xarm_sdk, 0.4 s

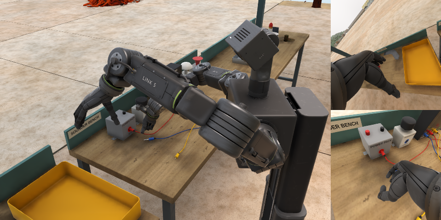R 509 -336 118, 39 36 -85, 9 -93 -36, 14, tips 14 21 91, 14 58 92, 5 36 62, -8 34 56, -18 33 50. L 528 211 535, 0 0 -100, -100 0 0, 81, tips 13 10 103, 18 -89 104, 3 -90 105, -11 -90 102, -24 -88 86. Base. Camera 293 892 973, 6 -86 -50, -100 -6 -3
right.set_servo_cartesian([508.8, -335.9, 118.2, -157.1, -23.1, -3.8])
right.set_gripper_position(145)
right.move_thumb(14.1, 20.7, 90.8)
right.move_index(14.1, 57.8, 91.5)
right.move_middle(5.4, 36.3, 62.1)
right.move_ring(-8.0, 33.9, 55.7)
right.move_little(-17.5, 32.5, 49.7)
left.set_servo_cartesian([528.2, 210.7, 535.3, 179.9, 0.0, -90.0])
left.set_gripper_position(850)
left.move_thumb(12.7, 10.3, 103.3)
left.move_index(17.7, -89.0, 104.3)
left.move_middle(3.3, -89.5, 105.2)
left.move_ring(-10.5, -90.1, 102.1)
left.move_little(-23.7, -87.9, 85.7)
base.move(0.0, 0.0, 0.0)

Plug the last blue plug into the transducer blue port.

right.set_servo_cartesian([497.0, -353.4, 108.1, -160.8, -23.4, -0.3])
right.set_gripper_position(150)
right.move_index(14.0, 57.7, 91.6)
right.move_middle(5.4, 36.1, 62.0)
right.move_ring(-8.0, 33.5, 55.1)
right.move_little(-17.9, 33.3, 49.1)
left.set_servo_cartesian([527.9, 211.5, 535.5, 179.9, 0.0, -90.0])
base.move(0.1, -0.5, 0.0)
